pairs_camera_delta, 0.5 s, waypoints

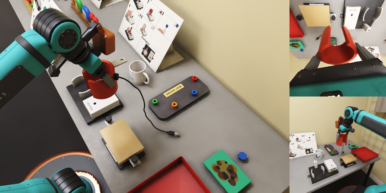R -146 -72 718, 26 36 89, -72 -54 43, 102. Camera 867, -2 -60 -80

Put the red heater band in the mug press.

position x=-116 y=-48 z=+162 rotation rx=+0.4 ry=-0.6 rz=-0.2 grip=-10
